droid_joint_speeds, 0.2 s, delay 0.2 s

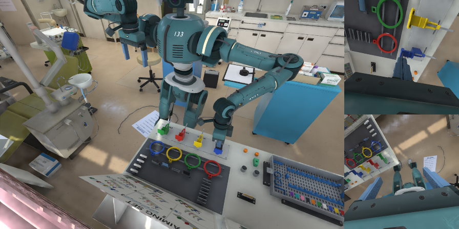R joints 118 17 -86 101 -61 96 -94, 352 -4 1228, 0 0 -100, 0 -100 0, 110. L joints 52 92 -71 118 77 -77 -46, 318 448 950, -3 11 -99, -97 -26 0, 0. Torso joints 473. Base. Camera 780 549 1533, -57 -46 -69, -63 78 0

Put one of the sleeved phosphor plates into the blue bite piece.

[0.00, 0.00, 0.00, 0.00, 0.00, 0.00, 0.00, 0.00, -0.01, -0.02, -0.01, 0.00, -0.02, 0.00, 0.03, 1.00, 0.000, 0.000, 0.000, 0.00]
